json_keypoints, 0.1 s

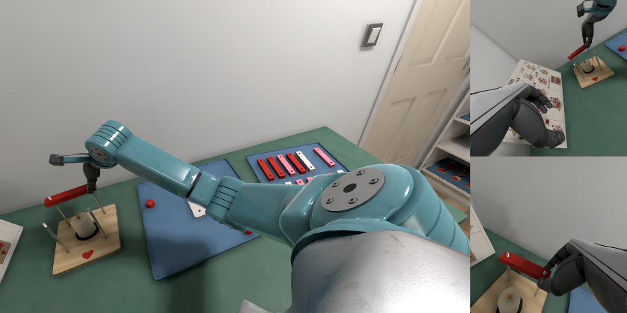R 672 -247 134, 22 35 -91, 85 -52 0, 7, tips 15 32 124, 16 64 125, 6 45 62. L 483 69 225, 0 0 -100, -99 16 0, 50, tips 15 -14 124, 21 -79 125, 4 -79 125. Base. Head -59 37. Camera 120 -74 559, 41 -68 -60, -86 -52 0
{"right": {"points": [646.4, -288.9, 243.4, 660.6, -239.5, 134.2, 683.8, -253.7, 134.1], "thumb": [15.3, 32.3, 124.1], "index": [15.5, 64.5, 125.4], "middle": [6.4, 44.8, 62.3]}, "left": {"points": [483.1, 68.3, 344.9, 448.2, 74.2, 225.0, 517.5, 63.2, 224.8], "thumb": [15.0, -14.2, 124.0], "index": [20.9, -79.5, 125.1], "middle": [3.7, -79.4, 125.5]}, "base": [0.0, 0.0, 0.000], "head": [-1.028, 0.649]}

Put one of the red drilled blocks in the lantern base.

{"right": {"points": [644.7, -287.8, 230.4, 661.8, -240.2, 121.2, 678.8, -250.6, 121.1], "thumb": [16.3, 40.0, 122.2], "index": [16.6, 56.2, 123.3], "middle": [6.4, 44.8, 62.2]}, "left": {"points": [482.9, 68.2, 344.8, 448.1, 74.2, 224.9, 517.2, 63.2, 224.8], "thumb": [15.2, -14.0, 124.0], "index": [20.9, -79.7, 125.1]}, "head": [-1.025, 0.649]}
